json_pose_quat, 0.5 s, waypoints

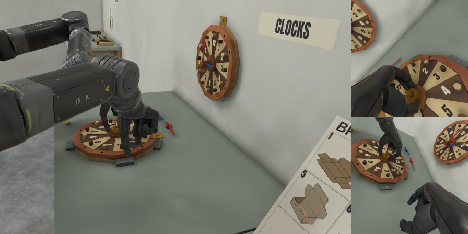R 414 -259 125, 0 0 -100, 64 77 0, 23, tips 15 20 125, 15 73 125, 7 43 74, -10 40 66, -21 39 60. L 420 0 54, 0 0 -100, -98 19 0, 34, tips 15 -22 125, 24 -72 126, 6 -71 126, -10 -40 66, -21 -39 60. Base. Camera 274 -843 455, 36 85 -39, 93 -37 5
{"right": {"position": [0.414, -0.259, 0.125], "rotation": [0.001, 0.339, 0.941, -0.001], "gripper": 0.023, "thumb": [0.015, 0.020, 0.125], "index": [0.015, 0.073, 0.125], "middle": [0.007, 0.043, 0.074], "ring": [-0.010, 0.040, 0.066], "little": [-0.021, 0.039, 0.060]}, "left": {"position": [0.420, 0.000, 0.054], "rotation": [0.000, -0.635, 0.772, 0.000], "gripper": 0.034, "thumb": [0.015, -0.022, 0.125], "index": [0.024, -0.072, 0.126], "middle": [0.006, -0.071, 0.126], "ring": [-0.010, -0.040, 0.066], "little": [-0.021, -0.039, 0.060]}, "base": [0.000, 0.000, 0.000]}

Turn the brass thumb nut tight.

{"right": {"position": [0.414, -0.259, 0.124], "thumb": [0.015, 0.021, 0.124], "index": [0.015, 0.074, 0.125], "middle": [0.007, 0.044, 0.073], "ring": [-0.010, 0.040, 0.065]}, "left": {"position": [0.420, -0.001, 0.053], "rotation": [0.001, -0.925, 0.380, 0.004], "ring": [-0.010, -0.040, 0.065], "little": [-0.021, -0.039, 0.059]}}
